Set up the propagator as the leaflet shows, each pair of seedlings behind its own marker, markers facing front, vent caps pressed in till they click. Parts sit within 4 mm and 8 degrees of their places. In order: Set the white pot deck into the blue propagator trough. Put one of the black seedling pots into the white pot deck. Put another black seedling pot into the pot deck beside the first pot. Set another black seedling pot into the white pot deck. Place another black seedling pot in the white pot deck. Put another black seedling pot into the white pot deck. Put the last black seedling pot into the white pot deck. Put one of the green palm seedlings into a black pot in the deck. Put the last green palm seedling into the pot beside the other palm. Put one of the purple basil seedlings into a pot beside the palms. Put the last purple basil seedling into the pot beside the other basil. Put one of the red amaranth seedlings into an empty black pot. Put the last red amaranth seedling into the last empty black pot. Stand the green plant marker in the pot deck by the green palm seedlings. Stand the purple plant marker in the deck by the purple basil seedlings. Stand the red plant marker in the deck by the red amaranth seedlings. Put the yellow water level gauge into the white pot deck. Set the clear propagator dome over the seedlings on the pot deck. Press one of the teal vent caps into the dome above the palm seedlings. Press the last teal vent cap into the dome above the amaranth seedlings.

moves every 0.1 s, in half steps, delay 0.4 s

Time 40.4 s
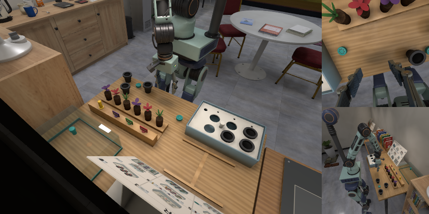C547 R505631411508599511416501553074e494484444

R448538549e462522500
R472542527e469526482
R489536509502500503500e479524471
R498522501e492514477
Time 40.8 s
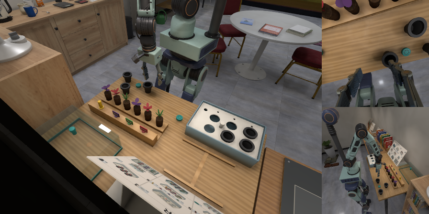C547 R488631428508599511416501553074e487482456

Re502504489
hold
hold
R500510500
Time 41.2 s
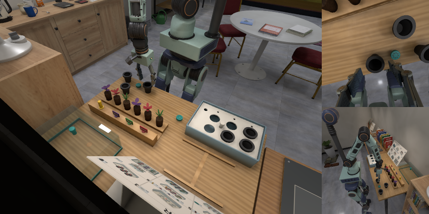C547 R480640435508599511416501554074e480487455

R502520499
R502522499
R500518500
R500512500
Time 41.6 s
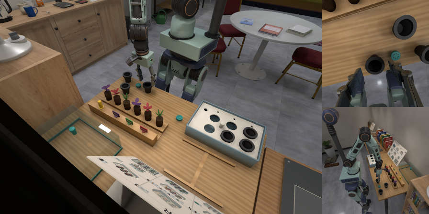C547 R480641435507599512416500554074e480488453

R500506500
hold
hold
R500500500500500500469
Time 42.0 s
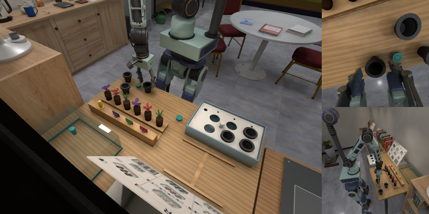C547 R480645435507599512416500554074e478491449

hold
hold
hold
hold
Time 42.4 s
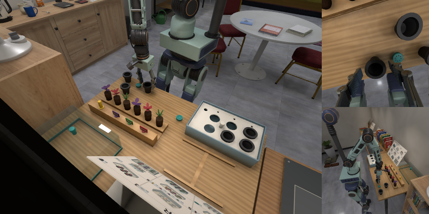C547 R480646435507599512416500554074e478491448

hold
hold
hold
R500474500
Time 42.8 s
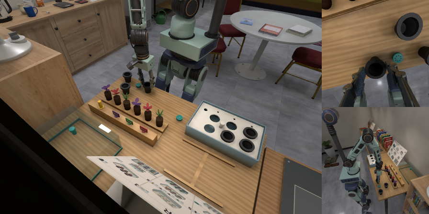C547 R480646435507599512416500554057e478491448

R500444500
R501416502
R503402498
R517410487
R538428474
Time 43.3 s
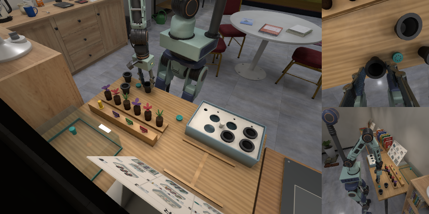C547 R480644435507599512416500554056e479490450

R563458453
R581484441
R589498434
R590500433
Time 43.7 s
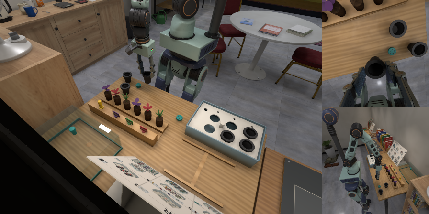C547 R482624434507599511416499554056e492478465

R589500434
R589500434
R590500433e504516450
R590500433e506520446
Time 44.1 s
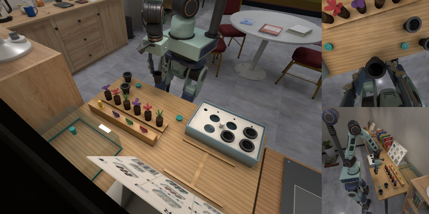C547 R498619422507599513415499553056e500475461

R589500434
R589500434
R589500434
R587500435
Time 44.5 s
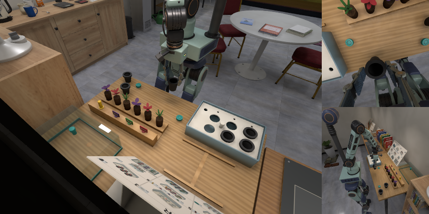C547 R517619408506599513416499553056e502478450

R587500435
R587500435
R585500436
R588500437e533538448
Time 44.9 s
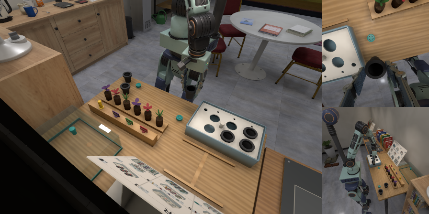C547 R537619394506599513415499553056e507483437

R588500437
R587502435
R580508440
R569516449
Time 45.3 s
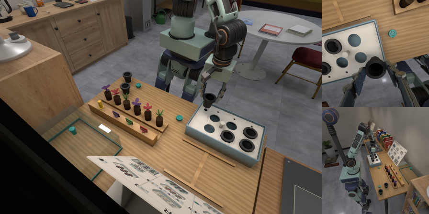C547 R556619380507599513415499553056e515490425

R545526467
R521528484
R504518495
hold
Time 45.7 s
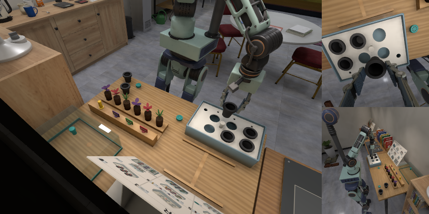C547 R574619366506599513415498553056e525500414

R498500501
hold
R500504500
R500522500
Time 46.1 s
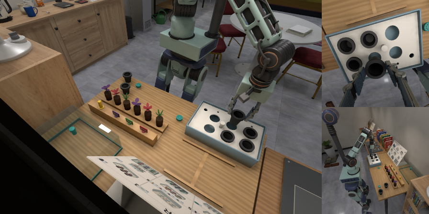C547 R581624361507599512415499553056e529506409

R500540500
R500556500
R500562500499498498500
R502552499
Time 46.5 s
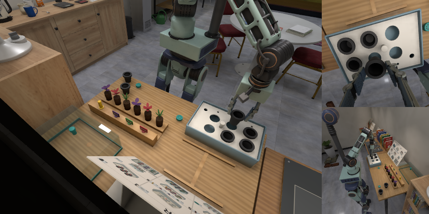C547 R581625361507599512415499553056e529506409

R502536499
R500520500
R498508501500500500510
R498502501
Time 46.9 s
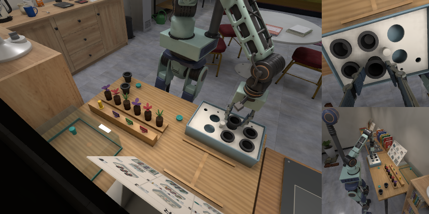C547 R581636361507599512415499553056e531512405

hold
hold
hold
hold
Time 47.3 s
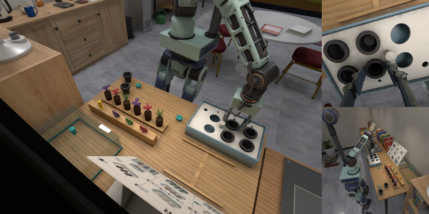C547 R581641361507599512415500553057e531515403

R497474502e489484509
R488450508500500500507e480466520
R461448520498500501500e467452530
R435464536498500501500
R416480544498500501500
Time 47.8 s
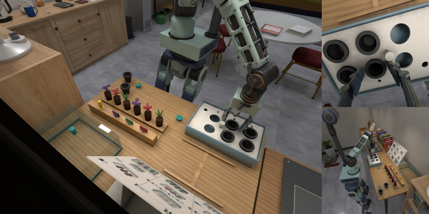C547 R581641361507599512415500553067e531515403

R406492550
R405500551499500503500
R405502551
R403500552499500503500
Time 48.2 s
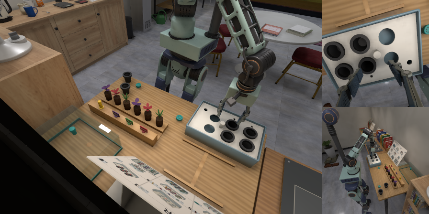C547 R573632366507599511415500553074e525505409

R401500553498500501500e452470544
R405500551498500501500e452474544
R406500550499500503500e459478543
R406500550499500503500e464478544
